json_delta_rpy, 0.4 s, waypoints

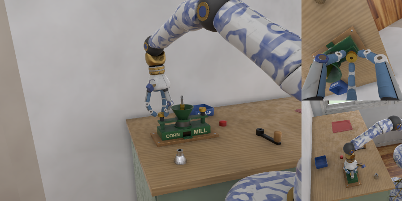R 621 176 115, 0 -4 -100, 88 48 -2, 34, tips 0 -25 147, 22 13 147, -22 12 147. Base. Camera -213 364 369, 96 -17 -23, -19 -98 -8

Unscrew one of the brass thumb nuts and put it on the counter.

{"arm": {"position": {"x": -0.4, "y": -0.6, "z": -3.9}, "rotation": {"roll": 0.1, "pitch": -0.9, "yaw": -23.9}, "grip": 0.25, "thumb": {"thumb_x": 0.0, "thumb_y": -0.3, "thumb_z": -0.7}, "index": {"index_x": 0.1, "index_y": 0.1, "index_z": -0.2}, "middle": {"middle_x": -0.3, "middle_y": -0.1, "middle_z": -0.1}}, "base": {"forward": 0.1, "left": -0.1, "turn_left": 0.0}}
